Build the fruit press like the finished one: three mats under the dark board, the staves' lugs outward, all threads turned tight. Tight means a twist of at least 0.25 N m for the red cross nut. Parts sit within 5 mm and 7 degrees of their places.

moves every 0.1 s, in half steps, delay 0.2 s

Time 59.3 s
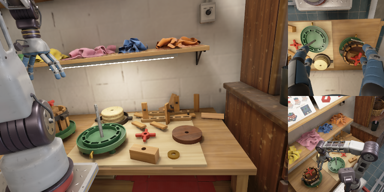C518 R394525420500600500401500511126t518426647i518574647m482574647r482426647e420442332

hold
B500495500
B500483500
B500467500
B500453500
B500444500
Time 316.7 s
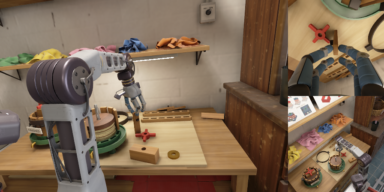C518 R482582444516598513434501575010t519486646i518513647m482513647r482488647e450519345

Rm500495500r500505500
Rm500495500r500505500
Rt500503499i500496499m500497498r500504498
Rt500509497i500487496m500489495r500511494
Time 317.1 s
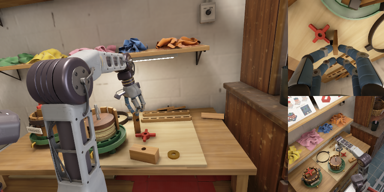C518 R482582444516598513434501575012t519485646i518513646m482508647r482493647e450519345

Rt500515494i500480491m500481489r500519489
Rt500516493i500478489m500479488r500521488
hold
R500496500i500478489
R500480500
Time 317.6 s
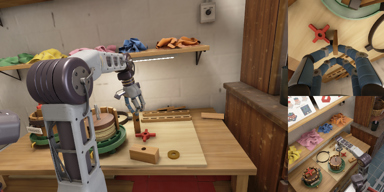C518 R482582444516598513434501575006t519488646i518510646m482506645r482495646e450519345

R499460498
R491446489499502498500
R479442473496504495500
R460448445491508492500
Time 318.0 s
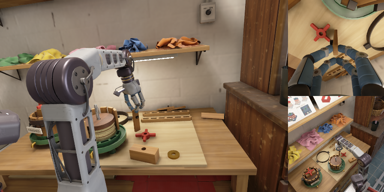C518 R482576443516598513434501575006t519488646i518510646m482506645r482495646e450519344

R443460420486512488500
R432472406484518490500
R429482403487526493500
R427488403489536499500
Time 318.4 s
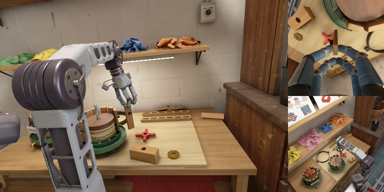C518 R472567429524597504441511580006t519488646i518510646m482506645r482495646e448519334

R425494404492546503500
R419498409501556504500
R415498414510566503500
R412500426517568502500
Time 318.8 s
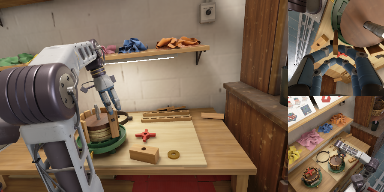C518 R457565409523597493467514593006t519488646i518510646m482506645r482495646e450520321

R420502443521562501500
R446506476516542501500
R474508505508522501500
R492508516
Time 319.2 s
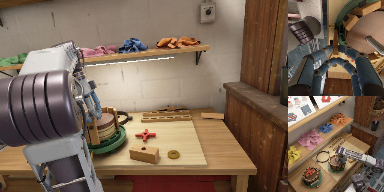C518 R442566398521598497507501600006t519488646i518510646m482506645r482495646e458522313

hold
hold
hold
R497500512498502501500
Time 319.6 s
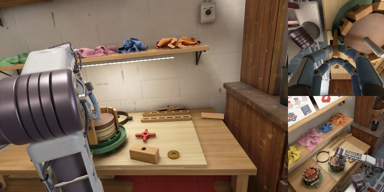C518 R441567400521598498510500600006t519488646i518510646m482506645r482495646e457522314

R498500524
R498504524497502500500
R501504514
R501504507
R500504503
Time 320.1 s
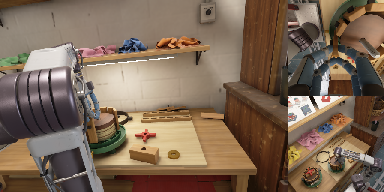C518 R441567404521598496511502599006t519488646i518510646m482506645r482495646e455521318

R500506500
R500508500
R500512500
R500516500
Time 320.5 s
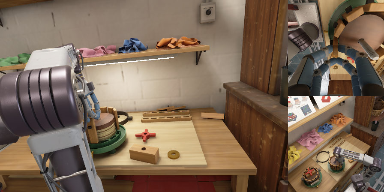C518 R441568404521598496511502599006t519488646i518510646m482506645r482495646e455521318

R500516500
R500514500
R500512500
R500508500
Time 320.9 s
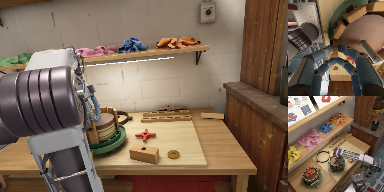C518 R441571404521598496511502599006t519488646i518510646m482506645r482495646e455521318

R500504500
hold
hold
hold
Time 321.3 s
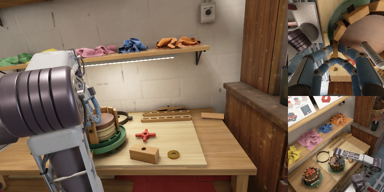C518 R441572404521598496511502599008t519487646i518511646m482507646r482495646e456521318

Rt500508497i500489495m500490495r500511495
Rt500501500i500499500m500499500r500501500
Rt500499500i500501500m500501500r500499500
hold
Rt500499499i500500499m500500499r500499499
Ri500501499m500501499
Rt500495500i500505500m500505500r500495500
Rt500493500i500507500m500510500r500490500
Rt500495501i500505501m500509501r500489501
Rm500507501
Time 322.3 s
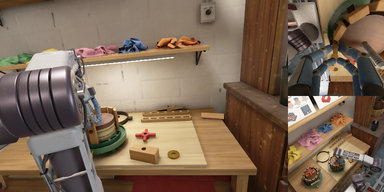C518 R441572404521598496511502599018t519482646i518516646m482512645r482489646e456521318

R500494500t500501501
R500482500t500501500
R500472500
R500470500
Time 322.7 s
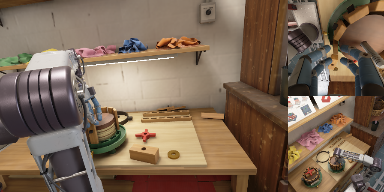C518 R441571404521598496511502599022t519480647i518519647m482518646r482482646e455521318

R500478500
R500490500
hold
hold
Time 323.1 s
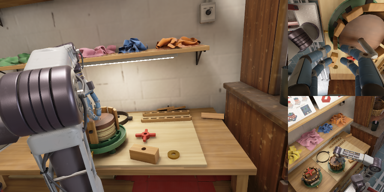C518 R441566404521598496511502599022t519481647i518519647m482518646r482482646e455521319

hold
hold
hold
hold
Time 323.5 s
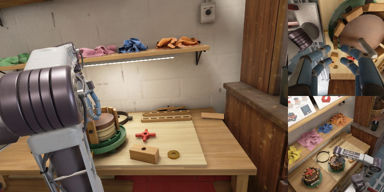C518 R441566404521598496511502599022t519481647i518519647m482518646r482482646e455521319

hold
hold
hold
hold
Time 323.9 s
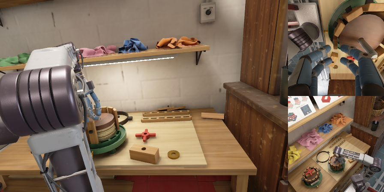C518 R441566404521598496511502599022t519481647i518519647m482518646r482482646e455521319

Rt500501500
Rt500508501i500497502m500499503r500501503
Rt500529499i500501507m500501507r500499507
Rt500547491i500493507m500493507r500505508
Rt500550483i500492506m500491506r500510506
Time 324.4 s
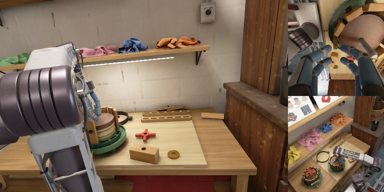C518 R441566404521598496511502599012t519490648i518518649m482519650r482481650e455521319

Rt500533485i500490502m500490503r500509502
Rt500523485i500485500r500506500
Rt499517488i500479498r500503500
Rt498509493i500477494m500493495r500504497
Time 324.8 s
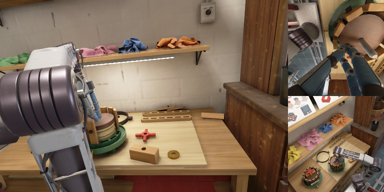C518 R441566404521598496511502599000t519522644i518531658m482512656r482488655e455521319

Rt490498497i500471481m500494483r500507484
Rt485485501i500479464m500496465r500503465
Rt485482500i500485456m500505458r500498457
Rt492485501i500491465m500503468r500496467
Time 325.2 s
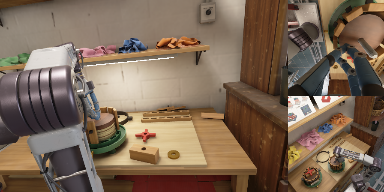C518 R441566404521598496511502599000t510516644i518522648m482505642r482493642e455521319

Rt495490500m500505486r500497485
Ri500504497r500499494
Rt499499500i500501496m500503497r500498497
Rt508485506i500492504m500502497
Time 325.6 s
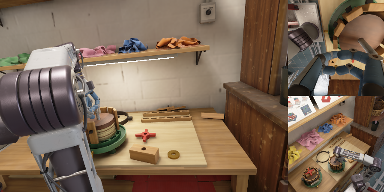C518 R441566404521598496511502599000t500499646i518512613m482509611r482490611e455521319

Rt514475509i500492503
Rt514469508i500505507
Rt511464503i500514509
Rt506465498i500512509
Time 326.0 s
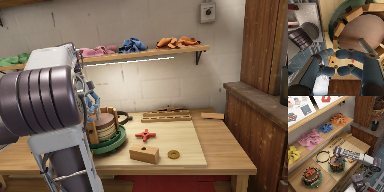C518 R441566404521598496511502599015t512476654i518507616m482511608r482489608e455521319

Rt503468495i500507507
Rt501471492i500504506
Rt501480493i500504506
Ri500505506
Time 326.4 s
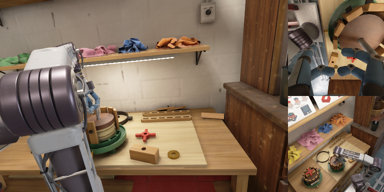C518 R441566404521598496511502599069t518435651i518520627m482511608r482489608e455521319

Ri500505505
Ri500505505
Ri500506505
Ri500506505
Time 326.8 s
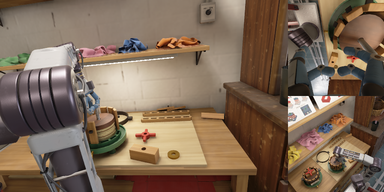C518 R441566404521598496511502599087t519424646i518526634m482511608r482489608e455521319

R501498494i500506504
R502494476i500506504
R502486460i500506504
R509472463i500506504
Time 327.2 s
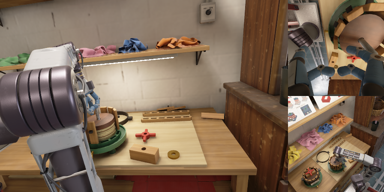C518 R441566402521598496511502599094t519424646i518533639m482511608r482489608e456521317

R515460473i500507503
R520450484i500507503
R528454496503502500500i500507503
R541480524507506499500i500507502
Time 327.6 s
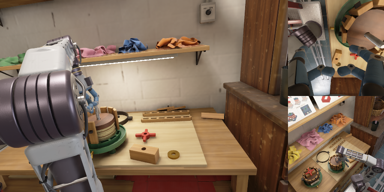C518 R443559396521598496511501599102t519424646i518542644m482511608r482489608e457522312

R555510551512512499500i500507502
R565532574516516501500i500507502
R572540583520518500500i500507501
R573544587523520500500i500507501
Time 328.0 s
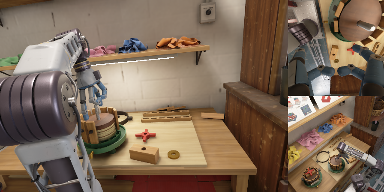C518 R453558405520598502518495598111t519424646i518551647m482511608r482489608e452522314

R573544587525522503500i500508501
R572544589526524505500i500507501
R570544590526528507500i500507500
R570546590529530511500i500508499
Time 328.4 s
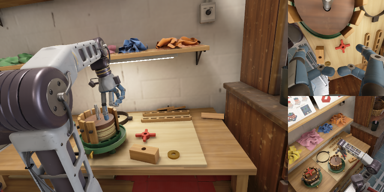C518 R468567423519597514533480592121t519424646i518560648m482511608r482489608e447520322

R569546588530532512500i500508499
R567544590531534514500i500508499
R567544592531536517500i500507499
R567544592530538519500i500507499
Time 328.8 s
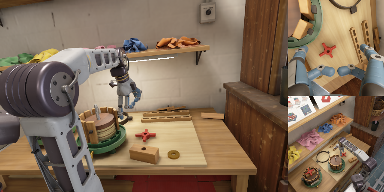C518 R482576441515595529555468577126t519424646i518570647m482511608r482489608e447519333

R565546594529538521500
R563544593527540522500
R563544593526540523500
R564544595523540523500
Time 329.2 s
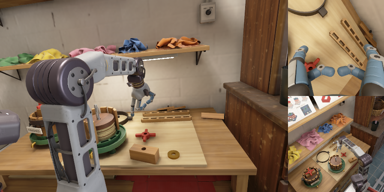C518 R495585460511590543577465553126t519424646i518577646m482511608r482489608e452519347

R564546595520542522500
R562546596517542522500
R559544596516542523500
R559546596514540522500
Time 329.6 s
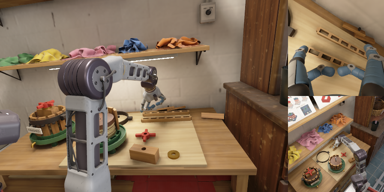C518 R508593480511585551593473524126t519424646i518577646m482511608r482489608e461522365

R557544590512540519500
R546542576508532514500
R532534554506524511500
R517520528
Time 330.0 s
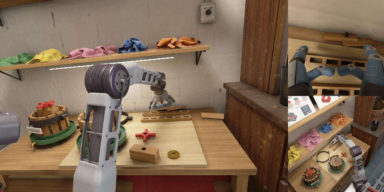C518 R519602498514583554599486496126t519424646i518577646m482511608r482489608e470530382

R505506509
hold
R498500501
R500504503502502499500
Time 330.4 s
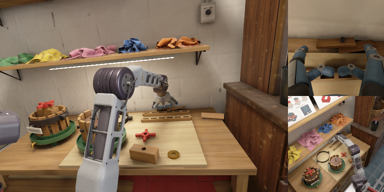C518 R522604501515582555599488491126t519424646i518577646m482511608r482489608e472532385

R502518516502506499500
R505530526503508500500
R508538529
R507532522
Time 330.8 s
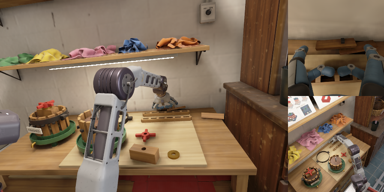C518 R522607504517582555599488488126t519424646i518577646m482511608r482489608e472533388

R503522513
hold
R500500500
hold
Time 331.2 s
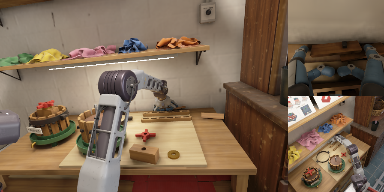C518 R523612507517582555598488487126t519424646i518577646m482511608r482489608e474535391

Rt500506500i500498500
Rt500509502i500493502
Rt500511503i500488503
Rt500513503i500487503
Ri500485503
Ri500482503
Ri500477504
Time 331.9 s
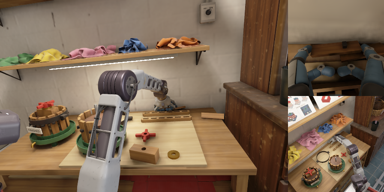C518 R523612507517581555598488487117t519435649i518568648m482511608r482489608e474535391

Ri500479504
Rt499509501i500481504
Rt499511502i500483503
Ri500484503
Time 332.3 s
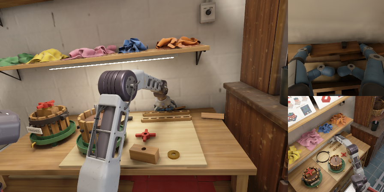C518 R523612507517581555598488487116t519433648i518564649m482511608r482489608e474535391

Rt500511502
hold
R500498497
R499488493
R497478487
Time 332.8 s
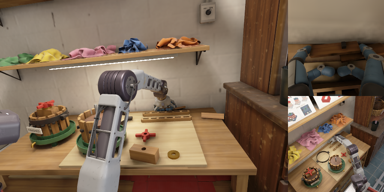C518 R523612507517581555598488487116t518433647i518564649m482511608r482489608e474535391

R496472485
R496476485
R498484491
hold
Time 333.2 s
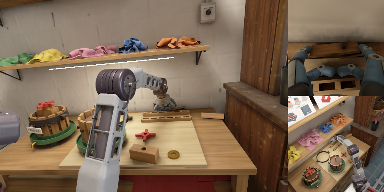C518 R522607504517582555598488487115t518433647i518564649m482511608r482489608e472533388

hold
R500500500
R498496494498498497500
R498482474496494488500
R495466448491488479500
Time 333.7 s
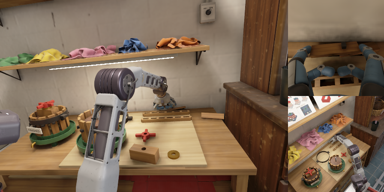C518 R522606503517582555598488488116t518433647i518565649m482511608r482489608e472533387

R494452421485480471500
R493450404477474467500
R495456392468472469500
R497468388461472472500
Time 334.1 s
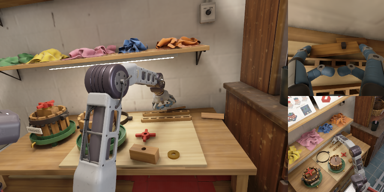C518 R521598489526583550595469502115t518433647i518564649m482511608r482489608e466526375

R499482384454474480500
R499492384449476484500
R499502384446478489500
R496508384444482493500
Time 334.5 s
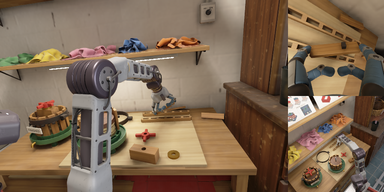C518 R521594465532590530586459530116t518433647i518565649m482511608r482489608e461522363

R496512384441486496500
R494514385441488496500
R491512388441492496500
R488512390444496496500
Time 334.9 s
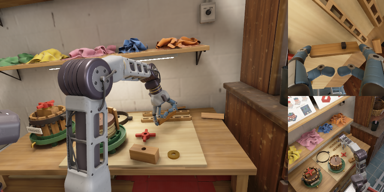C518 R520596441535594497580472554116t518433647i518565649m482511608r482489608e459521359

R488516410451498495500
R491516433462500497500
R494510467
R499504488
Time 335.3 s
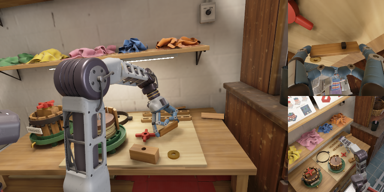C518 R518598421538587468577489562116t518433647i518565649m482511608r482489608e458521358

hold
hold
R497514502497498500500
R494526505497496500500
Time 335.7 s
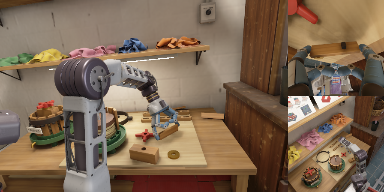C518 R518599420538586465578491562116t518433647i518565649m482511608r482489608e458521359

R495532504
R498526501
R499518498
hold
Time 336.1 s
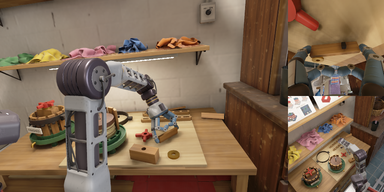C518 R517604420539585465577491564116t518433647i518565649m482511608r482489608e458521361

hold
hold
Rt500492498i500504500
Rt500488496i500501501
Rt500486495i500499502
